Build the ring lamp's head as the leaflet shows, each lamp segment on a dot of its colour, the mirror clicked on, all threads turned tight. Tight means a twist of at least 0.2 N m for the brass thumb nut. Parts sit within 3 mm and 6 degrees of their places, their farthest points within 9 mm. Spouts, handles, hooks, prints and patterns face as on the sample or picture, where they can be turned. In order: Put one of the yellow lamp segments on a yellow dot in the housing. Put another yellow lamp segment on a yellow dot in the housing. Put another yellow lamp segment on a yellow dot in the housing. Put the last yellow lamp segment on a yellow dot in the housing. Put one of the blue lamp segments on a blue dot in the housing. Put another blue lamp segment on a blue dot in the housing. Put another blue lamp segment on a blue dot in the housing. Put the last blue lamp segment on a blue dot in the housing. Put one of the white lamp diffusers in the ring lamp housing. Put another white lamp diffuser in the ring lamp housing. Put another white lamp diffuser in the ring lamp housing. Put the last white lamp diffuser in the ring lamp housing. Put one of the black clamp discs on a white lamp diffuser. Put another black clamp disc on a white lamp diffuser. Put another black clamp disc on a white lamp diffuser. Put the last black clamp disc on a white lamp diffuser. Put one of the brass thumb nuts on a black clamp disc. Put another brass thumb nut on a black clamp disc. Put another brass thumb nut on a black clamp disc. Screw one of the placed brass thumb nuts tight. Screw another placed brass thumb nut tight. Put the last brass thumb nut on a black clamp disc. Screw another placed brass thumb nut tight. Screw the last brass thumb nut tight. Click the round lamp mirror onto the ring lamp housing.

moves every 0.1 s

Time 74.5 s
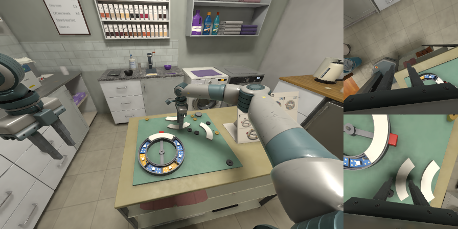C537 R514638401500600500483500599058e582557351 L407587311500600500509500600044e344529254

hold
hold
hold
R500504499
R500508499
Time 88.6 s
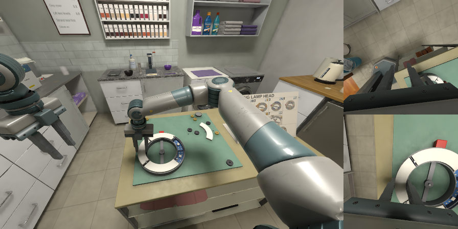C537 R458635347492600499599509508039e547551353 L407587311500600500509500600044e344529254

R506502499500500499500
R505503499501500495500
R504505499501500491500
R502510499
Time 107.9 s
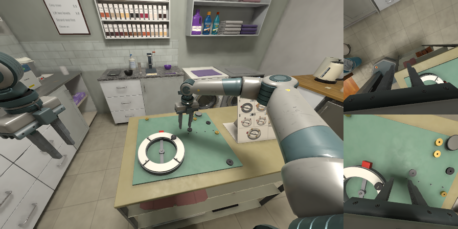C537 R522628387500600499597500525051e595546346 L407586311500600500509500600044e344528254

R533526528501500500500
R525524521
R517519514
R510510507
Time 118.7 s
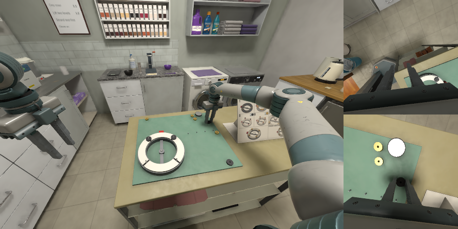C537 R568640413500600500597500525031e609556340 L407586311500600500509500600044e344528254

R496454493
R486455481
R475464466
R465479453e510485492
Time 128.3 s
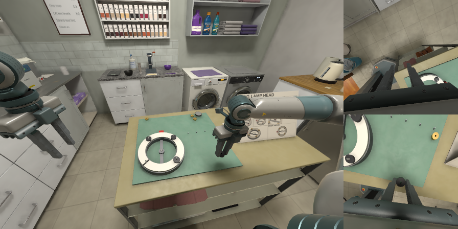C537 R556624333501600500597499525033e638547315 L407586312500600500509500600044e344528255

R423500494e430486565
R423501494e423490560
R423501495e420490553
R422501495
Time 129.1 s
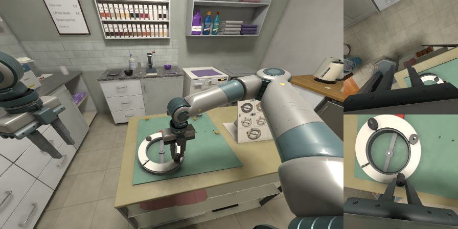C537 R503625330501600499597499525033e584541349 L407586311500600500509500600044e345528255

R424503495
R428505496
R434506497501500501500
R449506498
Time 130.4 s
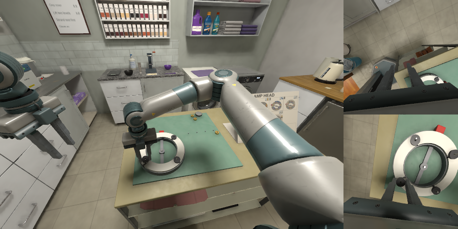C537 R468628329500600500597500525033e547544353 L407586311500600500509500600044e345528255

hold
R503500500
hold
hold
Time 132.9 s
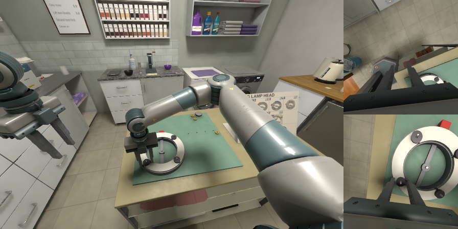C537 R468634329500600500597500525044e547548353 L407586311500600500509500600044e345528255

R501497499
R502488500
R503478502
R510472513e515481499
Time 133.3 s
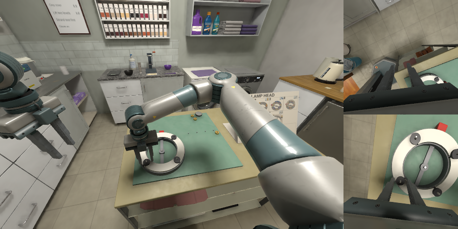C537 R469630329500600500597500525044e548546353 L407586311500600500509500600044e345528255

R519471526
R531479542
R538489552
R543497558500501500500
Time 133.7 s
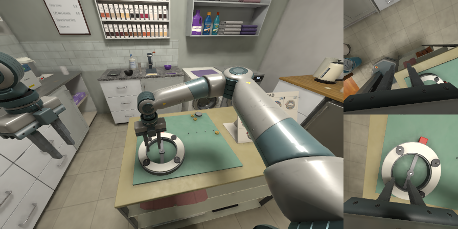C537 R478624344500600500597500525044e560542353 L407586311500600500509500600044e345528255

R543499560
R543499561
R543499561
R544499561
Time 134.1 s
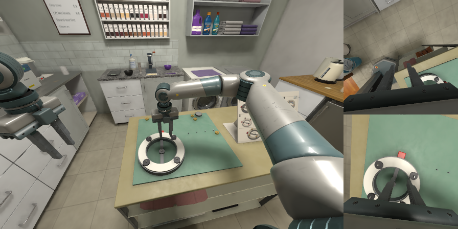C537 R493624365500600500597500524044e575544352 L407586311500600500509500600044e344528254

R544499561501501500500e526503495
R544499561
R543499560501501500500
R542499560
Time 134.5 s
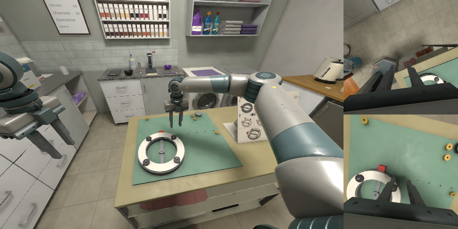C537 R508623386500600499597500524044e584545350 L407586311500600500509500600044e344528254

R543499560
R543499560501501500500
R543499560
R542499561
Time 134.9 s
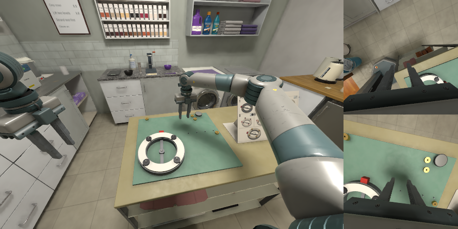C537 R522623407499600499597501523044e585548349 L407586311500600500509500600044e344528254

R542499560
R539499557
R535499551501501499500
R527499539
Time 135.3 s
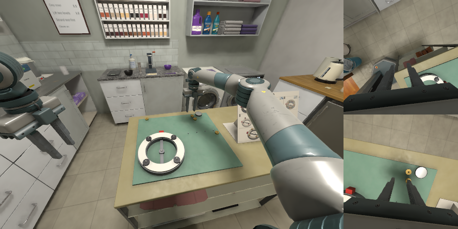C537 R536624427499600499598501522044e578551351 L407586311500600500509500600044e344528254

R519499527
R510498515
R504499506
hold
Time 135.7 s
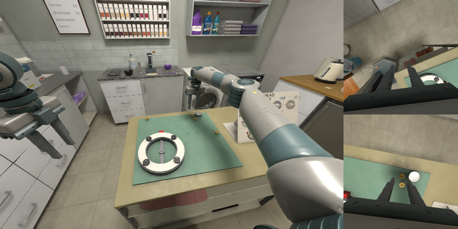C537 R540623432500600499598500522044e571552353 L407586311500600500509500600044e344528254

R500499499501500500500
hold
hold
R500499498 B500500504
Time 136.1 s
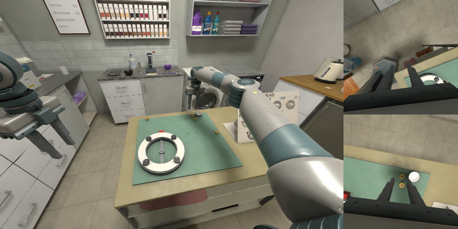C537 R540623432500600500598500522044e571552353 L407586311500600500509500600044e344528254

B499502516
B497504532
B495505547
B494506558
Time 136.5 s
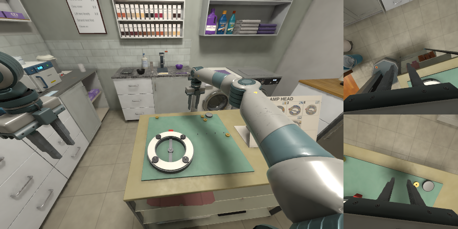C537 R539624432500600500598500522044e575552351 L407586311500600500509500600044e345528258

B493507566
B493508568
B494507565
B495506558
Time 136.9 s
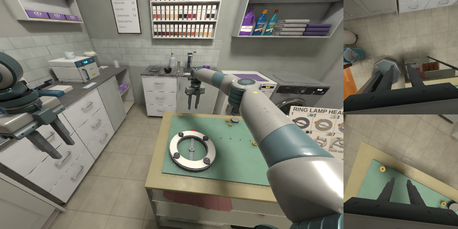C537 R540623432500600500598500522044e575552352 L407586311500600500509500600044e346528258

B495505547
B497504532
B499502515
hold
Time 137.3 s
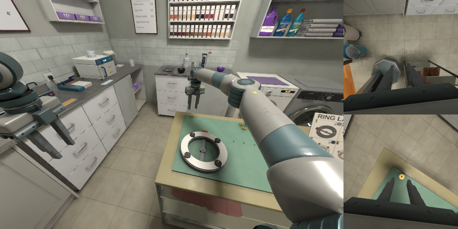C537 R540623433500600500598500522044e572552353 L407586311500600500509500600044e345528255

hold
hold
hold
hold
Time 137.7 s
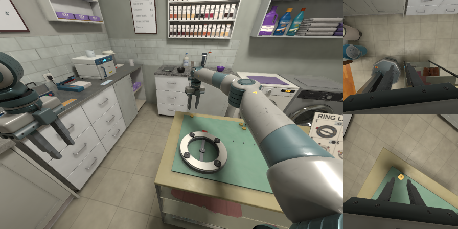C537 R540623432500600500598500522044e571552353 L407586311500600500509500600044e344528254

hold
hold
hold
R501507498
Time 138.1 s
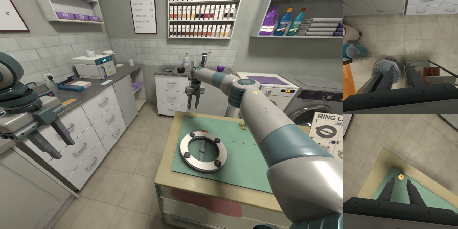C537 R540623432500600500598500522044e571552353 L407586311500600500509500600044e344528254

R501515498
R501526498
R502531498
R502530498
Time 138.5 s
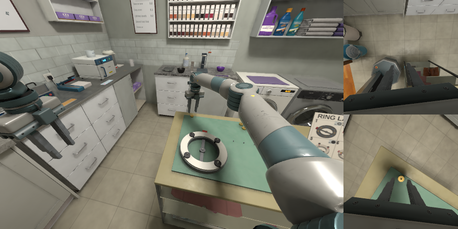C537 R540632432500600500598500522044e571556353 L407586311500600500509500600044e344528254

R501523498
R501513498
hold
hold
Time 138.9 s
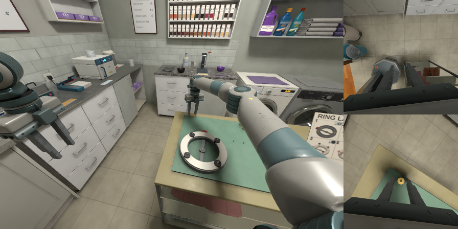C537 R540637432500600500598500522044e571560353 L407586311500600500509500600044e344528254

hold
hold
hold
R500498498
R499498497
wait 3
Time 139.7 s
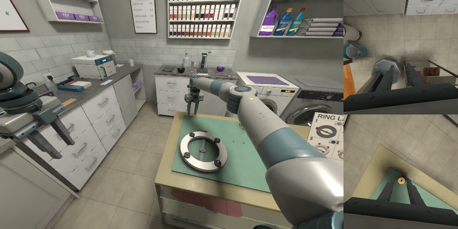C537 R540637432500600500598500522044e571560353 L407586311500600500509500600044e344528254

R502505499
R503510499
R502513498
R501512498
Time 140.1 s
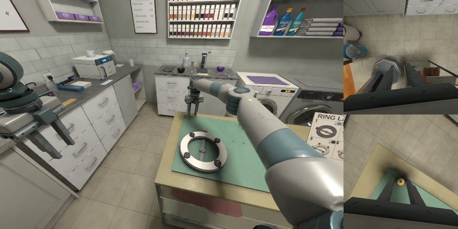C537 R540641432500600500598500522044e571561353 L407586311500600500509500600044e344528254

hold
R501503498500500500460
R501500499500500500460
R501499499500500500474
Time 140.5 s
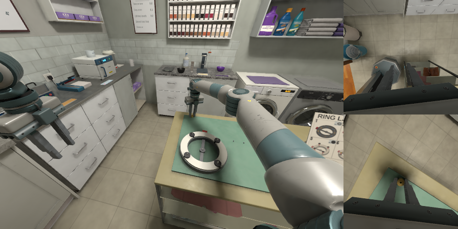C537 R540642432500600500598500522024e571563353 L407586311500600500509500600044e344528254

hold
R500497498
R500489498
R501477498
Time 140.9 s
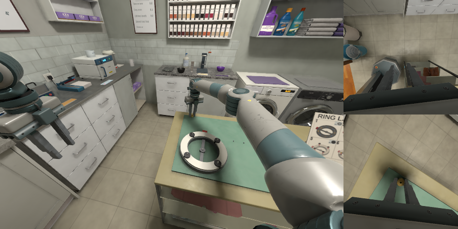C537 R540641432500600500598500522024e571562353 L407586311500600500509500600044e344528254

R500461496
R499452491
R496456478500497500500
R493468463500495500500
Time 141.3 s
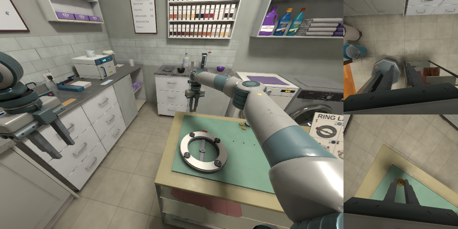C537 R539626428500600500597500523024e576554352 L407586311500600500509500600044e345528254

R490481449500493500500
R488491438499492501500
R486497430499491501500
R484501425498491501500e536494486
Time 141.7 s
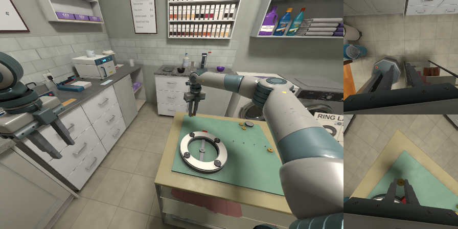C537 R535623408500600502594499533024e593549347 L407586311500600500509500600044e344528254

R483501423498490500500
R483501422498490500500
R484502421499490500500
R484502421499490500500
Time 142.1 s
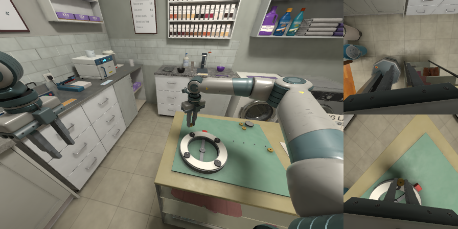C537 R529624382500600501590499544024e603547343 L407585311500600500509500600044e344528254

R484502422499489500500
R483503422498489500500e505500498
R483504424498490501500e500499500
R484506428498491501500e493501503
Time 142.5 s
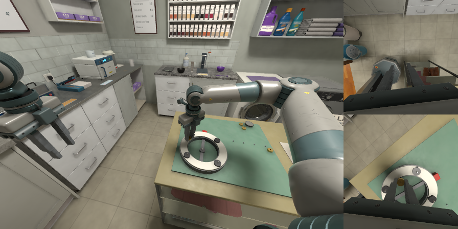C537 R523625356500600501584499554024e606547341 L407586311500600500509500600044e344528255

R486508436499492500500e492501505
R490507450499493500500
R493505466
R496502482
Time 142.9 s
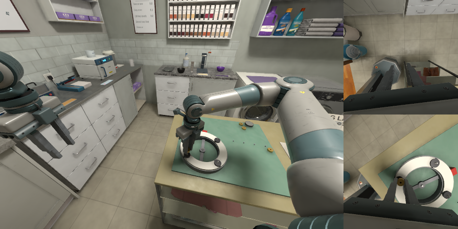C537 R520627340500600501580500560024e604547342 L407586311500600500509500600044e344528255

R498500492499499500500
hold
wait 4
R500500500
hold
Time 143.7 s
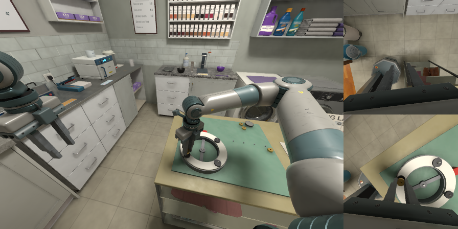C537 R519627339500600500579500561024e603547343 L407585311500600500509500600044e344528255

hold
hold
R502501498
R503502498
R503503498
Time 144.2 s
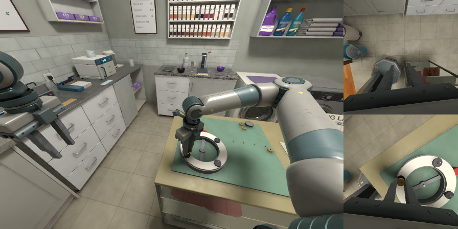C537 R519628339500600500579500561024e603548343 L407585311500600500509500600044e344528255

R502503499
R501503499
R501503499
hold
